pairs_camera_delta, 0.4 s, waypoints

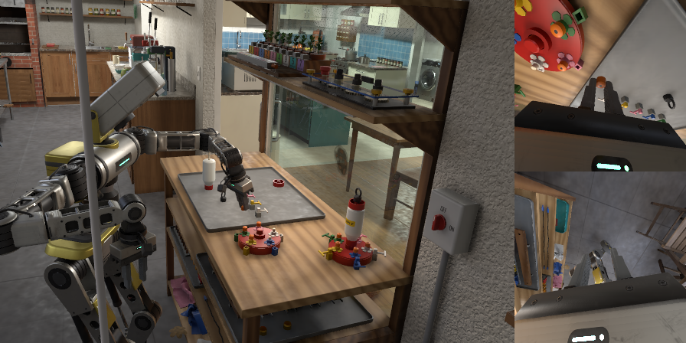R -324 287 1181, -5 94 35, -62 24 -74, 37. L -49 127 1657, 18 84 52, -63 -30 71, 16. Base. Camera 796, 5 -94 -35

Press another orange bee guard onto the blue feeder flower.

R: position x=+0 y=+0 z=+0 rotation rx=+0.1 ry=+0.0 rz=+0.0 | L: position x=+77 y=+45 z=-109 rotation rx=-0.3 ry=+3.7 rz=+0.7 grip=-8 | base forward=+0 left=+0 turn_left=+0.0
